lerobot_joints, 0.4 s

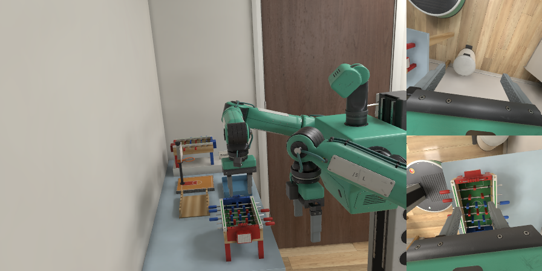R joints 107 6 -89 91 -73 93 -5, 506 95 1014, 0 -1 -100, 100 0 0, 54. L joints 158 80 -130 120 113 -109 40, 395 436 1071, 0 0 -100, 0 100 0, 110. Torso joints 522. Base. Camera 665 1196 1550, -4 -96 -28, -99 7 -9
{"right_j1.pos": 107.3, "right_j2.pos": 6.1, "right_j3.pos": -88.9, "right_j4.pos": 90.9, "right_j5.pos": -73.2, "right_j6.pos": 92.8, "right_j7.pos": -4.6, "right_grip.pos": 49, "left_j1.pos": 158.5, "left_j2.pos": 80.2, "left_j3.pos": -130.1, "left_j4.pos": 119.9, "left_j5.pos": 113.0, "left_j6.pos": -108.9, "left_j7.pos": 39.7, "left_grip.pos": 100, "t1.pos": 521.7, "forward.pos": 0.0, "left.pos": 0.0, "turn_left.pos": 0.0}

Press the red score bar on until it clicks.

{"right_j1.pos": 103.5, "right_j2.pos": 13.3, "right_j3.pos": -87.7, "right_j4.pos": 98.5, "right_j5.pos": -76.7, "right_j6.pos": 93.4, "right_j7.pos": -31.5, "right_grip.pos": 11, "left_j1.pos": 158.4, "left_j2.pos": 80.2, "left_j3.pos": -130.1, "left_j4.pos": 119.9, "left_j5.pos": 112.9, "left_j6.pos": -108.9, "left_j7.pos": 39.7, "left_grip.pos": 100, "t1.pos": 521.7, "forward.pos": 0.0, "left.pos": 0.0, "turn_left.pos": 0.0}
